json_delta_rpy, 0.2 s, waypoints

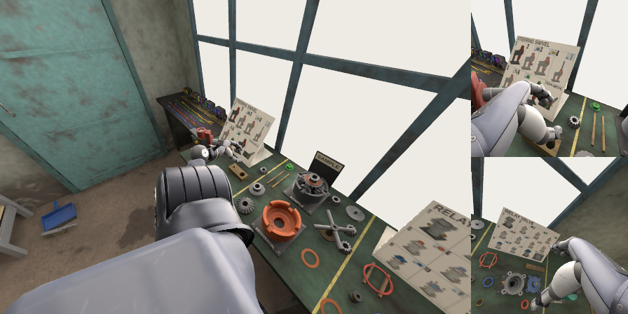R 500 -167 473, 0 0 -100, 100 0 0, 96, tips 15 -12 123, 21 106 124, 4 106 125, -13 107 122, -28 104 102. L 312 600 180, 69 -20 -69, -44 -88 -19, 50, tips 15 -14 124, 23 -79 126, 7 -79 125, -10 -41 66, -22 -39 60. Base. Head 68 43. Camera 81 77 695, 28 68 -68, 93 -38 0

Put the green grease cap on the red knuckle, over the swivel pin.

{"right": {"position": {"x": 0.3, "y": 0.3, "z": 0.0}}, "left": {"position": {"x": 49.3, "y": -13.3, "z": -6.5}, "rotation": {"roll": 3.7, "pitch": 6.1, "yaw": -5.8}, "thumb": {"thumb_x": 0.2, "thumb_y": -0.4, "thumb_z": 0.0}, "index": {"index_x": 0.0, "index_y": -0.1, "index_z": 0.0}, "middle": {"middle_x": 0.0, "middle_y": -0.1, "middle_z": 0.0}, "ring": {"ring_x": -0.1, "ring_y": -0.2, "ring_z": -0.4}, "little": {"little_x": 0.6, "little_y": -0.1, "little_z": -0.5}}}
